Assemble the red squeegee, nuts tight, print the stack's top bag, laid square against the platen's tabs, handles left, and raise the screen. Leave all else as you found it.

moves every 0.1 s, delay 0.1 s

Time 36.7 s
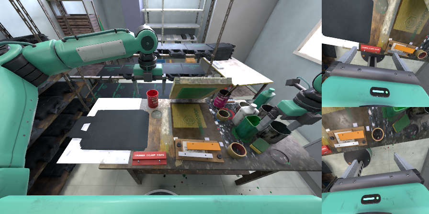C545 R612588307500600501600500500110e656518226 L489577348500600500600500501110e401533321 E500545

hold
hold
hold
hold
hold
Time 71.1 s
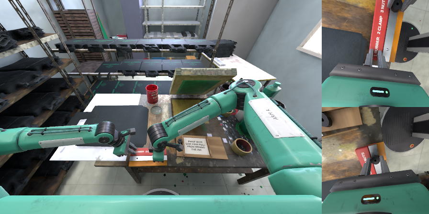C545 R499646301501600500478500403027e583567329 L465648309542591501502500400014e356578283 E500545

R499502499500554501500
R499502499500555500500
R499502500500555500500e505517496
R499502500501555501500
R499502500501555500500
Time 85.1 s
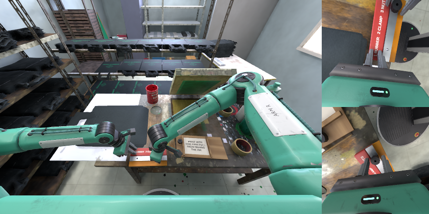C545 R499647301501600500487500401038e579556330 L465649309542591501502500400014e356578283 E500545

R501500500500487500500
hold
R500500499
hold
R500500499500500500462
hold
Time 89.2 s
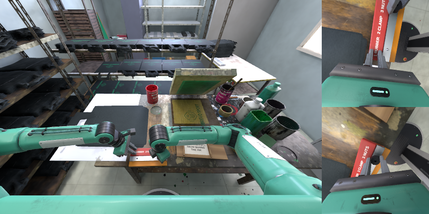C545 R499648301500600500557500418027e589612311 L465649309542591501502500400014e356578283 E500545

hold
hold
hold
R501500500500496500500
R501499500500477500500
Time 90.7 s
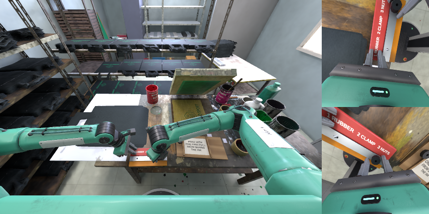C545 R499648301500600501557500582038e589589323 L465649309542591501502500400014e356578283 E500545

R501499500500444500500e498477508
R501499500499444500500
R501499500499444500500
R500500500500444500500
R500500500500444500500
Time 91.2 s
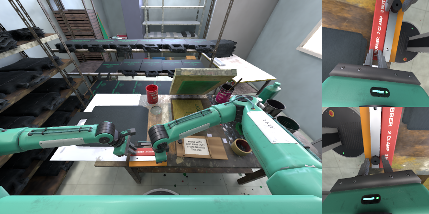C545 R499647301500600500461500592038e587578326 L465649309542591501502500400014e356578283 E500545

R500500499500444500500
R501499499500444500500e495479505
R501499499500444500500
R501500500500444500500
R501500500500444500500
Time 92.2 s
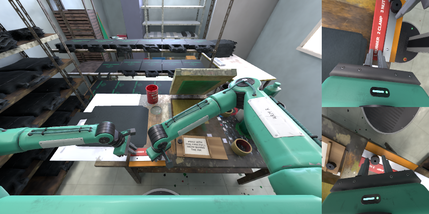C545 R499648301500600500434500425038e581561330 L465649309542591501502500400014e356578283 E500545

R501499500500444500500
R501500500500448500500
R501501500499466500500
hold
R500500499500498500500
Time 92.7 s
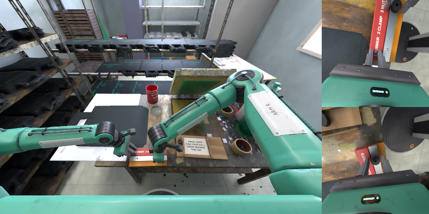C545 R499648301501600499499499400038e578555330 L465649309542591501502500400014e356578283 E500545

hold
R500500499500500500462
hold
hold
hold
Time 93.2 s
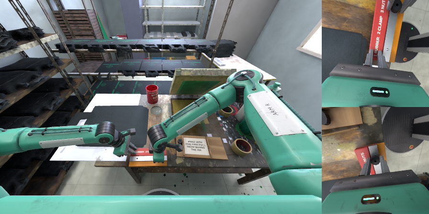C545 R499648301501600500499500400027e578555330 L465649309542591501502500400014e356578283 E500545

R501499500500512500500
R501499500500534500500
R501500500500550500500
R501499500500555500500
R501499500501556500500
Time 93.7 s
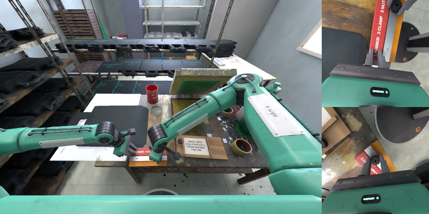C545 R499648301500600499442500419027e581561330 L465649309542591501502500400014e356578283 E500545

R500499499501556500500e505514498
R500499499501556500500
R500499499500556500500
R500499500500556500500e506516497
R500499500500556500500
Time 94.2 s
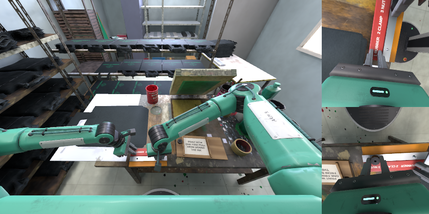C545 R499648301500600499400500506027e584569329 L465649309542591501502500400014e356578283 E500545

R500499500500556500500
R500499499501556500500
R500499499501557500500e503516496
R500499500500557500500
R499499500500556500500
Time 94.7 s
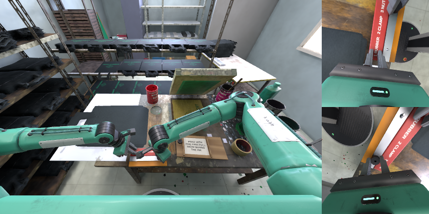C545 R499648301500600500452500588027e587578326 L465649309542591501502500400014e356578283 E500545

R499499500500556500500
R499499500500556500500e503517495
R499499500500556500500
R499499500500556500500
R499499500501556500500
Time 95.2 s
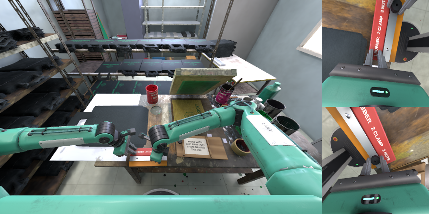C545 R499648301500600500558500582027e589588323 L465649309542591501502500400014e356578283 E500545

R499499500501556500500
R499499500500556500500e501519492
R499499500500556500500
R499499500501556500500
R499499500501556500500
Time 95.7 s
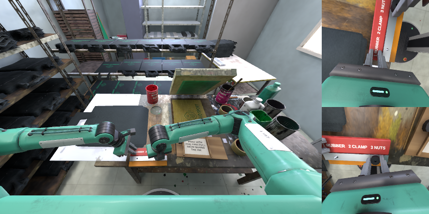C545 R499648301500600500600500505027e590599318 L465649309542591501502500400014e356578283 E500545

R499498499500556500500e499521489
R499498499500556500500
R499498499500556500500
R499499499500544500500
R499499499500522500500
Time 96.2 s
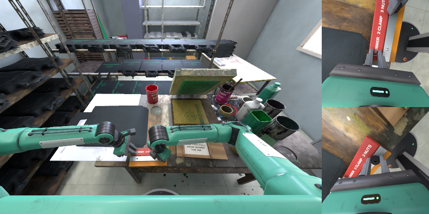C545 R499648301501600500562499421027e589611312 L465649309542591501502500400014e356578283 E500545

R499498499500506500500
hold
hold
R500499500500499500511
hold
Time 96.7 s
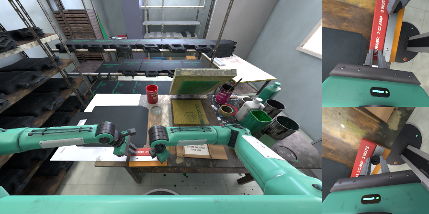C545 R499648301501600500557499418037e589612311 L465649309542591501502500400014e356578283 E500545

R500499500
hold
R500500499500488500500e502492506
R501500499500467500500
R501499500500450500500
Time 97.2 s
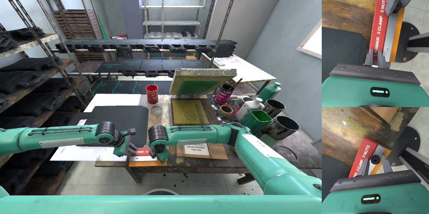C545 R499648301501600500573499432038e589608314 L465649309542591501502500400014e356578283 E500545

R500499500500445500500
R500500500499444500500e502476513
R500500500499444500500
R501500500500444500500
R501499499500444501500
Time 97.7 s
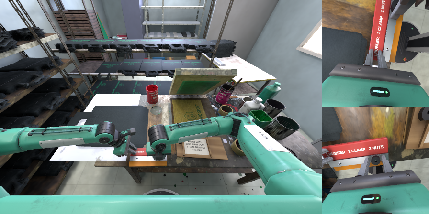C545 R499648301501600501597499525038e589597320 L465649309542591501502500400014e356578283 E500545

R501499499499444500500e500476510
R500500500499444500500
R500500500500444500500
R501500500500444500500
R501499500500444500500
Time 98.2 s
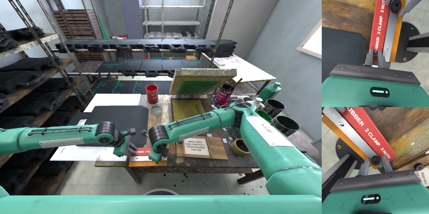C545 R499648301500600500530500595038e588586324 L465649309542591501502500400014e356578283 E500545

R500499500500444500500e496478507
R500499499500444500500
R500500499500444500500
R501500499500444500500
R501499500500444500500
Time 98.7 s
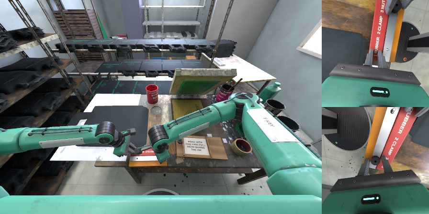C545 R499648301500600500435500576038e586576327 L465649309542591501502500400014e356578283 E500545

R501499500500444500500
R501500500499444500500
R500500500499444500500e494481504
R500500500500444500500
R500499500500444500500
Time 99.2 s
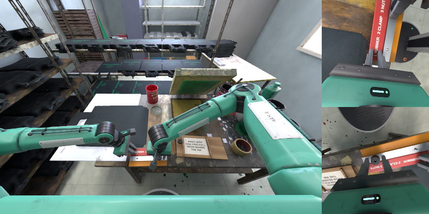C545 R499648301500600499401500486038e583566329 L465649309542591501502500400014e356578283 E500545

R501499500500444500500
R501500500500444500500
R501500499500444501500
R501500499499444500500
R501499500499444500500e492483501
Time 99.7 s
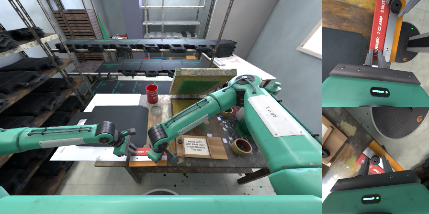C545 R499648301500600500460500409038e580558330 L465649309542591501502500400014e356578283 E500545

R500499500500456500500
R500500500500478500500
R500501499500494500500
hold
hold
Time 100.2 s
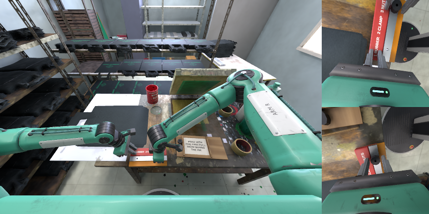C545 R499648301501600500498500400038e578555330 L465649309542591501502500400014e356578283 E500545

hold
R501500500500500500462
hold
hold
hold
R501500500500512500500
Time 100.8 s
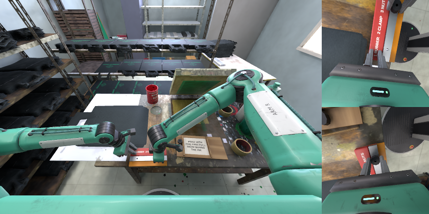C545 R499648301501600500498500400027e578555330 L465649309542591501502500400014e356578283 E500545

R501500500500534500500
R501500500500550500500
R501500499500555500500
R500499499501556500500
R500499499501556500500e506515498
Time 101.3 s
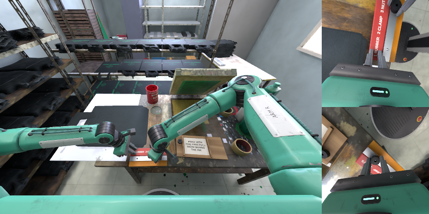C545 R499648301500600499426500432027e581562330 L465649309542591501502500400014e356578283 E500545

R500499499501556500500
R500499499500556500500e507513498
R500499499500557500500
R500499499500557500500
R500499499500556500500
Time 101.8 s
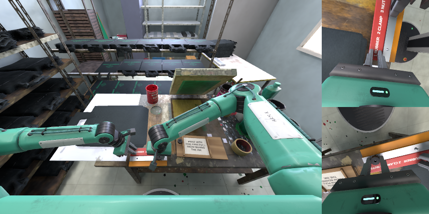C545 R499648301500600499404500527027e585570328 L465649309542591501502500400014e356578283 E500545

R500499500500556500500
R500499500501556500500
R500499500501556500500e504516496
R499499500500556500500
R499499500500556500500
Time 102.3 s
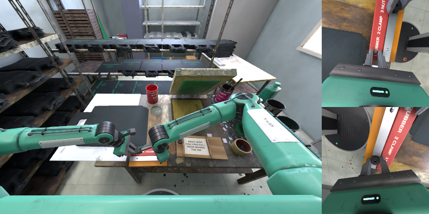C545 R499648301500600500471500596027e587579326 L465649309542591501502500400014e356578283 E500545

R499499500500557500500
R499499500500557500500
R499499500501557500500e504518494
R499499500501556500500
R499499500501556500500
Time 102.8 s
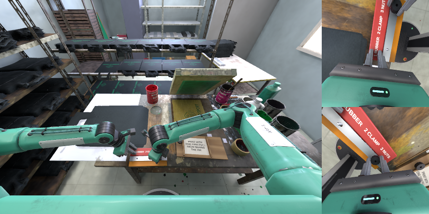C545 R499648301500600500574500568027e589590322 L465649309542591501502500400014e356578283 E500545

R499499500501556500500
R499499500501556500500e500521491
R499499500501557500500
R499499500500557500500e500520490
R500499499500557500500
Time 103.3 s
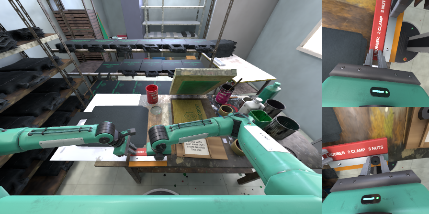C545 R499648301500600500599500484026e590601317 L465649309542591501502500400014e356578283 E500545

R499499499500545500500
R499499499500524500500
hold
hold
R499499501501502500514
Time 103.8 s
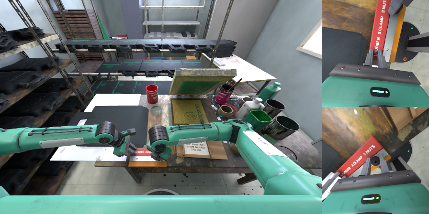C545 R499648301501600500585499447026e589606315 L465649309541591501502500400014e356578283 E500545

hold
hold
hold
hold
hold
R502487500 L500496499499500501530
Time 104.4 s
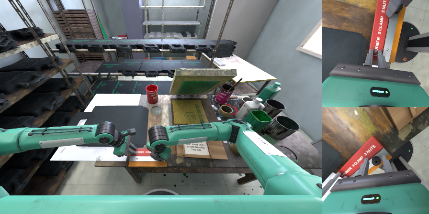C545 R499648301501600501584500446040e589606315 L465649309542591501502500400014e356578283 E500545

R507476501500499500490e505480510 L502483499
R524478505500496500500e525474506 L514470502500500503500
R542487508500492500500e546477495 L526466505501500505500
R553495511499490501500e557482484 L541476509501500507500e541494551
R555499512499489500500 L549489512500500509500
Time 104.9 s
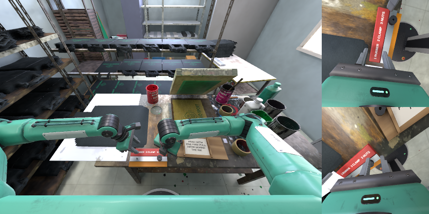C545 R514640304500600500589500454030e605596314 L475637311536593501502500400044e365575295 E500545

R553501512500489500500 L551496513500500510500
R552501511500489500500 L551497512500500510500
R553501511500490500500 L551496512500501509500
R553500511500490500500 L551496512500501509500
R553500511500490499500e544477463 L551496513500500509500e569492531
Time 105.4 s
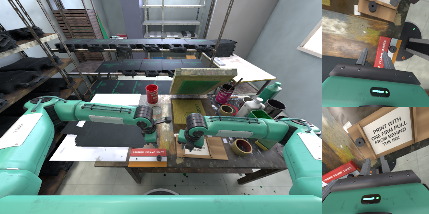C545 R541640310500600500596500472030e633587297 L501635318519598500501500400044e398575320 E500545

R552500512500489499500e540478462 L551496513500500509500
R552501512500489500500e536478460 L551497512501500509500
R550501511500490500500 L548499510501500509500
R542500509500492499500 L539502506500500507500
R531499506500493499500 L528504503500500505500
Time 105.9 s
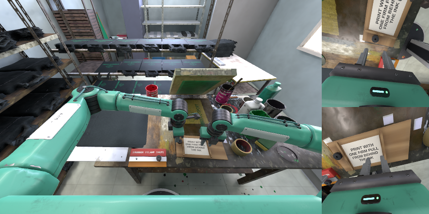C545 R567641317500600500599500490030e650576277 L526635324502600499501499400044e432571329 E500545

R516499504 L514503500
R505499501 L504501499
hold
hold
hold
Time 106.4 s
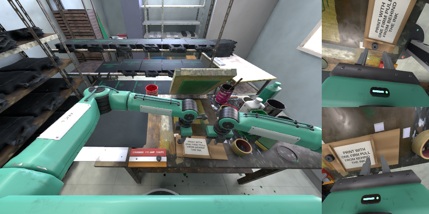C545 R572641318500600500600500493030e652575273 L530636324500600500501500400044e438572329 E500545

hold
R498499499
R497499498 L498500499
hold
hold
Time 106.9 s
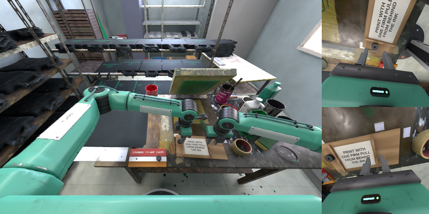C545 R571641318501600500600499493030e652575274 L530636324500600500501500400044e437572329 E500545

L499499499
hold
R500504499 L498504499500502500496
R500512499 L497514500500506500500
R500517499 L496523500501508500500
R499519500501500501500 L496527500501508500500
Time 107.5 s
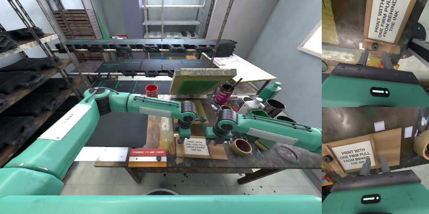C545 R571645318501600500600499493030e652577274 L529641325500600500494500400040e437574329 E500545

R499518499 L497524499500506500500
R500515499 L499518499500503500500
R499510499500499500500 L499511499
R499504499 L499506499
hold
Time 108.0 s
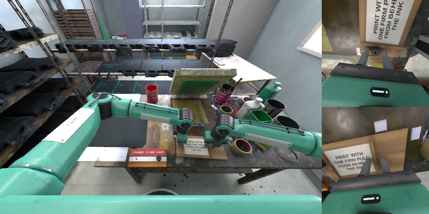C545 R571652318499600500600501494030e651579273 L528650325500600500489500401040e437579328 E500545

hold
L500499499500500500460
hold
hold
hold
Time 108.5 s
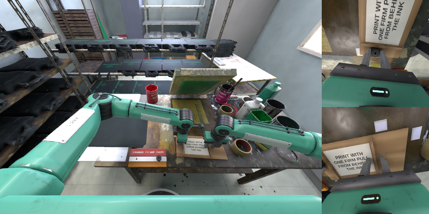C545 R571652318499600500600501494030e651579273 L529650325500600500489500401027e437579328 E500545

R499499499500500500470
hold
hold
hold
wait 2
R499499496 L499494499e500495501
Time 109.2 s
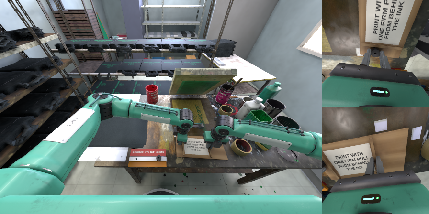C545 R571652317499600500600501494007e651579273 L529650325500600500489500401027e437579328 E500545

R499499493 L499488499e500491502
R499499491 L499485499
R499499490500500500500 L499485499
R499499490 L499485499
R499499491 L499486499
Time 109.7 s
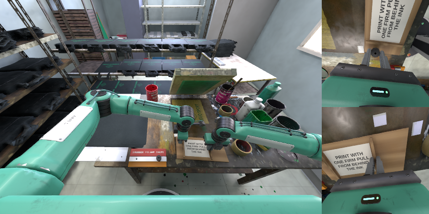C545 R571652314500600500600500493007e652579271 L529644325500600500489500401027e437575329 E500545

R499499491 L499491499
R499498491
R500498491
R499498492500500500523
R499499494
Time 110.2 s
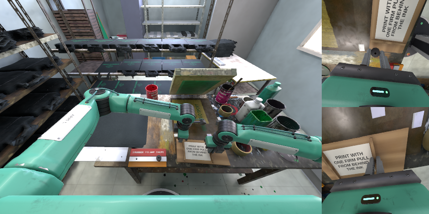C545 R571652310500600500600500493011e653579269 L528642325500600500489500401027e437574329 E500545

hold
hold
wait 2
L487497495500485500500
R499497499 L475496490500469500500
R498485499 L465496486500457500500e466504497
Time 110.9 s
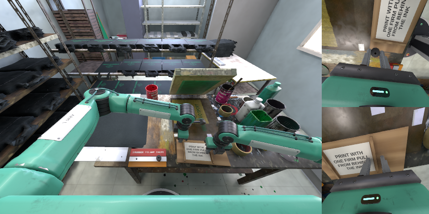C545 R571652309499600500600501493030e653579269 L524641323500600500510500400027e432575329 E500545

R494474499501498500484 L460497484500451500500e463505495
R479473500503487502500e497493513 L459498483500449500500
R461478500505474505500 L459499483500448500500
R448487501507465507500 L459499484499448500500
R443494500508462508500 L459499484499448500500
